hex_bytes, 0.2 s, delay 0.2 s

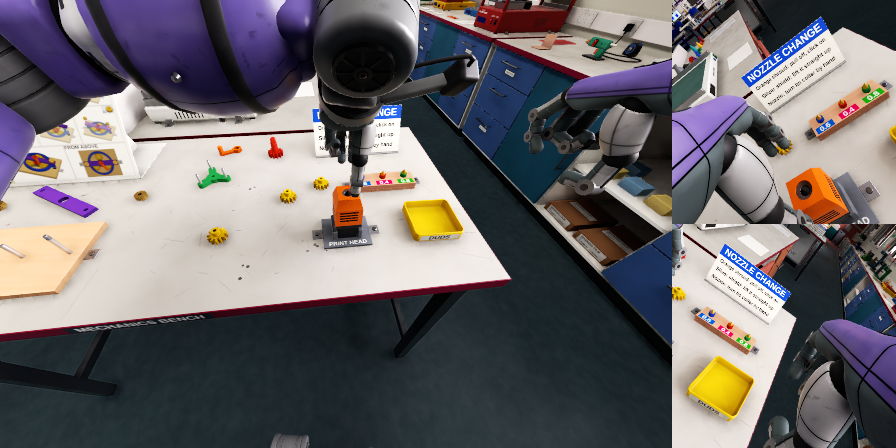R 262 172 243, -1 100 9, -12 -9 99, 27, tips 16 18 107, 16 76 108, 6 44 74, -10 40 66. L 24 221 308, 0 100 0, 11 0 -99, 70, tips 15 -5 125, 24 -89 126, 6 -89 125, -10 -40 66. Camera 379, 0 75 66, 100 0 0

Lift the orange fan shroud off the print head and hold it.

800800800800800800B898008008008008008008008008008008008008018029648008008005B57FF7C98007FF836800801842800800800800
